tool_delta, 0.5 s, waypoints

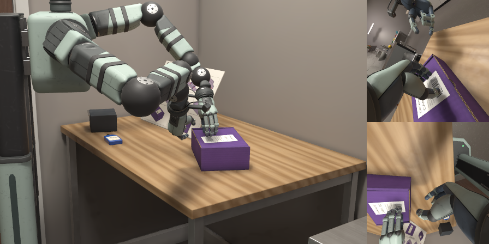R 22 398 1451, 44 35 83, -49 87 -11, 18, tips 13 18 104, 12 61 106, 5 36 62, -8 34 55. L 82 441 1578, 6 100 -1, -22 3 97, 35, tips 13 -15 105, 18 -63 105, 4 -64 105, -10 -64 102. Base. Camera 1307, 0 25 97, 100 -1 0

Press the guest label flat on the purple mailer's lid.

R499500499500501500500t500500500i500500500m500500500r500500500 L492569427500500500501t500500500i500500500m500501499r500499500 B500500500
